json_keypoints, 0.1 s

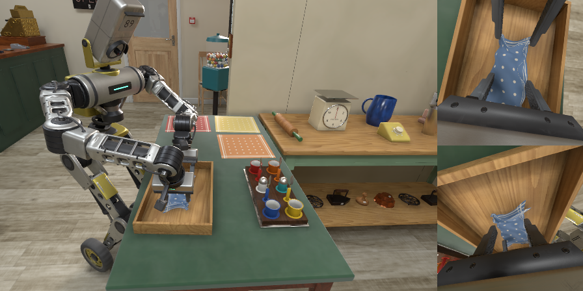R 545 -223 46, -20 38 -90, -89 -46 0, 58. L 498 -142 34, 20 -41 -89, -90 -43 0, 66. Base. Camera 907 -696 543, -38 80 -46, 89 45 4
{"right": {"points": [568.3, -268.3, 154.7, 578.9, -204.9, 46.2, 510.2, -240.8, 46.2]}, "left": {"points": [474.9, -92.6, 140.6, 459.7, -160.5, 33.9, 537.0, -123.8, 33.9]}, "base": [0.0, 0.0, 0.000]}

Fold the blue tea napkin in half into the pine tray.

{"right": {"points": [570.2, -273.8, 145.4, 581.0, -211.0, 36.6, 512.3, -247.1, 36.6]}, "left": {"points": [475.3, -92.2, 136.3, 460.2, -160.2, 29.6, 537.4, -123.4, 29.5]}, "base": [-0.2, 0.0, 0.000]}
